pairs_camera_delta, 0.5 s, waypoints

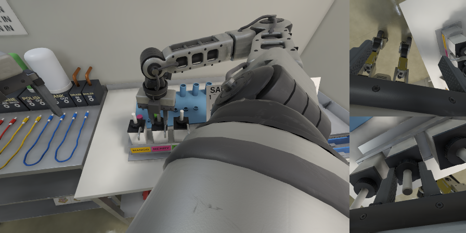R -55 15 508, 0 70 71, 99 9 -8, 35. L -272 25 257, 0 70 72, 49 -62 61, 110. Base. Head -61 46. Camera 536, 0 -70 -72

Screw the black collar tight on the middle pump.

R: position x=+1 y=+0 z=+0 rotation rx=+0.0 ry=+0.1 rz=+0.0 grip=+15 | L: position x=+0 y=+0 z=+0 | base forward=+0 left=+0 turn_left=+0.0
